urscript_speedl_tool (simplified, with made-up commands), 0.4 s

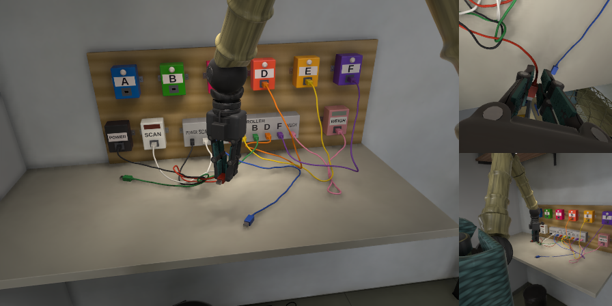R -18 392 703, -4 100 -5, 92 1 -40, 16. Base. Camera 527, -1 44 90, 100 3 0

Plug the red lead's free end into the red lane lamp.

speedl(in_tool([0.068, -0.020, -0.117, 0.08, 0.00, 1.39]), a=5)
rq_move(255)
set_base([0.000, 0.000, 0.000])
